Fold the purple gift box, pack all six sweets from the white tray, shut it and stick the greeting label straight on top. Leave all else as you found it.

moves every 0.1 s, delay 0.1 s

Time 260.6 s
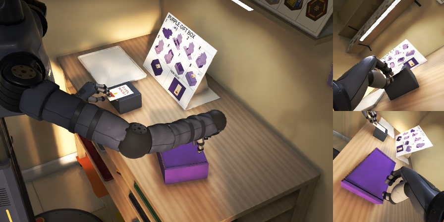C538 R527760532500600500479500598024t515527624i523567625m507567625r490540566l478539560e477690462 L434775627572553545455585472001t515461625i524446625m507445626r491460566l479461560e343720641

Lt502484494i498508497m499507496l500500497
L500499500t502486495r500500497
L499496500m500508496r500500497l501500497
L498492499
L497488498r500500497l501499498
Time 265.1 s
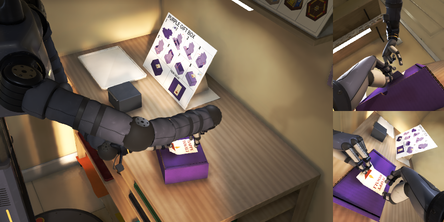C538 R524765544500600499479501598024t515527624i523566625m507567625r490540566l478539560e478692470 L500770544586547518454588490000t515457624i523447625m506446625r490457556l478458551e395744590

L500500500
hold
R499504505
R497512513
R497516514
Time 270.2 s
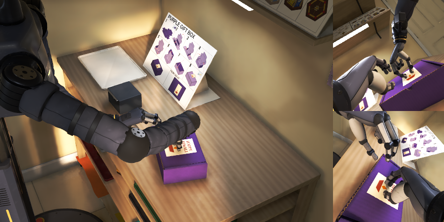C538 R508772546501600500481501598018t513530623i523563624m506564624r491541565l478539559e475695463 L487760557576564509436577495032t515476624i523430625m507430625r490460566l478461560e378745606

R480508494e497498489 L500487542501513514500e503480561
R482508494e497499491 L500487541501513514500t500505500i500495500m500495500e510473564
R483508495499499501500 L499487541500512514500e516464567
R487508496 L499488541500512515500t500505500i500496500m500495500
L499489541500512515500
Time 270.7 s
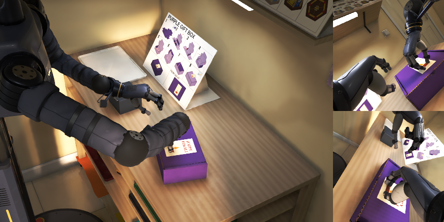C538 R500773544501600500480501598019t512530623i523564625m506564624r491541565l478539559e474693457 L486753579558581495420558513044t515482624i523423625m507424625r490460566l478461560e381733639

L500490537500511514500t500504500i500497500m500497500
L500491529500508511500
L500494518500505507500
L500498508
hold
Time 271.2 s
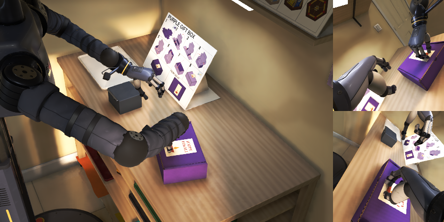C538 R500773544501600500480501598019t512529623i523564625m506564624r491541565l478539559e474693457 L485749593541590488413543526052t515487624i523420625m507420625r490460566l478461560e387710662

hold
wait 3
L501502499
hold
hold
hold
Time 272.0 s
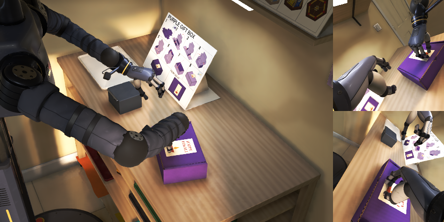C538 R500773544501600500480501598019t512529623i523564625m506564624r491541565l478539559e474693457 L485749593541591488413543526052t515487624i523420625m507420625r490460566l478461560e387709662

R496501497
R497493496
R501478488501502501500t501498501i500502501m500502501
R504465478502504500500t500496500i500503500m500504500r500500501
R507466464504505500500t500493500i500507500m500507500l501500501e488480461
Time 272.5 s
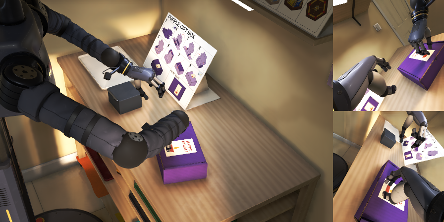C538 R499767541500600500482500598023t515528624i524566626m506566625r491541565l478539559e474691454 L486749594541591488413542526052t515487624i523420625m507420625r490460566l478461560e387709662

R509474454505507501500t500496500i500503500m500503500
R511479449505508501500t500491500i500509500m500508500
R511481451505507501500t500496500i500504500m500504500
R509484460504506501500t500492500i500508500m500508500
R506489472502504501500
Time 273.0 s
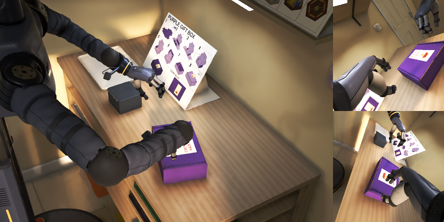C538 R504753517500600509494491599041t515519624i524575625m506575625r491541566l479539560e463684432 L486749593541591488413542526052t515487624i523420625m507420625r490460566l478461560e387709662

R503494485501502501500
Ri500501500
hold
hold
hold
